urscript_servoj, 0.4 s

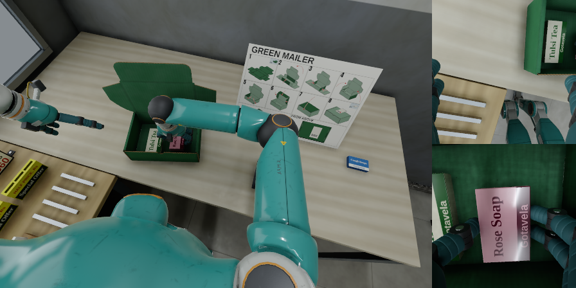R joints 86 30 -73 97 -114 86 -9, 460 12 42, 17 1 -98, 5 -100 -1, 48, tips 0 -32 145, 12 33 147, -12 33 147. L joints 132 101 -118 135 -86 58 -30, 389 274 200, 28 -16 -95, 3 -98 18, 126, tips 0 75 145, 12 -74 147, -12 -74 147. Torso joints 462. Base. Camera 99 -154 706, 47 3 -88, 8 -100 1
servoj([1.4935, 0.5222, -1.2763, 1.6877, -1.9882, 1.4973, -0.1491]) # right
rq_move(159) # right
set_thumb([0.000, -0.032, 0.145]) # right
set_index([0.012, 0.033, 0.147]) # right
set_middle([-0.012, 0.033, 0.147]) # right
servoj([2.3080, 1.7629, -2.0599, 2.3608, -1.4948, 1.0090, -0.5241]) # left
rq_move(0) # left
set_thumb([0.000, 0.075, 0.145]) # left
set_index([0.012, -0.074, 0.147]) # left
set_middle([-0.012, -0.074, 0.147]) # left
set_torso([0.462])
set_base([0.000, 0.000, 0.0000])

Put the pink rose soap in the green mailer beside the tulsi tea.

servoj([1.4788, 0.5175, -1.2869, 1.6792, -2.0048, 1.4818, -0.1489]) # right
rq_move(189) # right
set_thumb([0.000, -0.023, 0.143]) # right
set_index([0.012, 0.025, 0.145]) # right
set_middle([-0.012, 0.026, 0.146]) # right
servoj([2.3071, 1.7625, -2.0605, 2.3606, -1.4952, 1.0079, -0.5243]) # left
set_base([0.000, 0.000, 0.0005])
